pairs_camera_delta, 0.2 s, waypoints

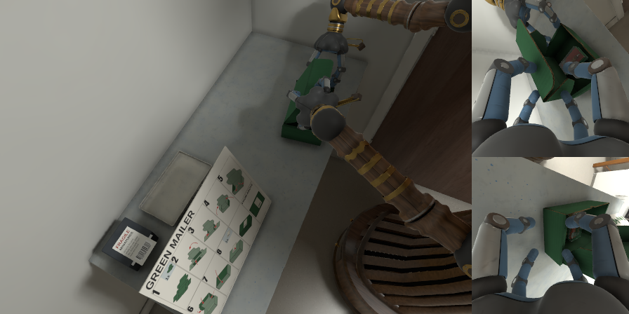R 349 -309 1200, -14 92 36, -87 6 -49, 89, tips 0 -54 179, 54 0 179, -1 55 179, -54 0 179. L 248 -186 988, 8 -38 92, 92 38 8, 76, tips 0 48 179, 49 -1 179, 0 -48 179, -48 0 179. Base. Camera 972, -7 -50 -86

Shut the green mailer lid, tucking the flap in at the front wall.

R: position x=+1 y=+6 z=+8 rotation rx=+1.6 ry=+0.5 rz=-0.2 grip=-3 thumb thumb_x=+0 thumb_y=+0 thumb_z=+0 index index_x=-10 index_y=-8 index_z=-1 middle middle_x=-6 middle_y=-4 middle_z=+0 ring ring_x=+1 ring_y=+0 ring_z=+0 | L: position x=+0 y=+1 z=+2 rotation rx=-0.1 ry=+0.0 rz=+0.2 thumb thumb_x=+0 thumb_y=+0 thumb_z=+0 index index_x=-3 index_y=+2 index_z=-1 middle middle_x=+0 middle_y=+0 middle_z=+0 ring ring_x=+1 ring_y=+0 ring_z=+0 | base forward=+0 left=+0 turn_left=+0.0
